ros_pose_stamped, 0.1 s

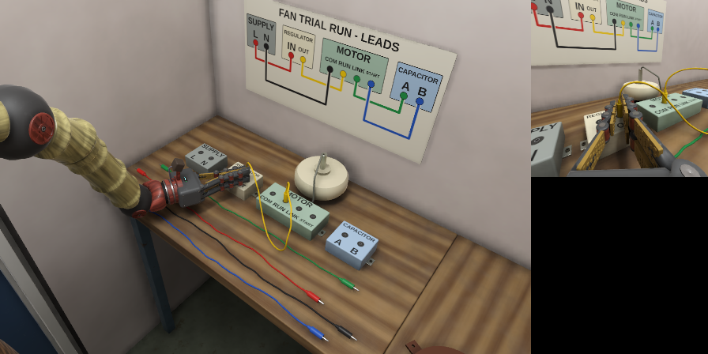R 789 196 885, 95 -32 -4, -32 -95 1, 10. Base. Camera 264 -442 1597, 52 54 -66, 73 -69 1
pose: {position: {x: 0.7889, y: 0.1960, z: 0.8846}, orientation: {x: 0.712, y: -0.113, z: 0.684, w: 0.115}}
gripper: {position: 0.0103}
base: {forward: 0.0000, left: 0.0000, turn_left: 0.000}

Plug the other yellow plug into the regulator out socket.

pose: {position: {x: 0.7885, y: 0.1954, z: 0.8845}, orientation: {x: 0.713, y: -0.113, z: 0.683, w: 0.114}}
gripper: {position: 0.0000}
base: {forward: -0.0001, left: 0.0000, turn_left: 0.000}
